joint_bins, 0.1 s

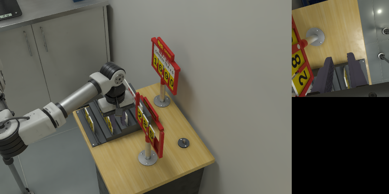R joints 76 101 -80 108 -82 97 107, 682 -184 251, 3 -10 -99, -96 -27 0, 25. Torso joints 674. Camera 623 -1024 1288, 13 67 -73, 99 -17 1

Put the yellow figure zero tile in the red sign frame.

126 130 125 142 123 126 143 57 128
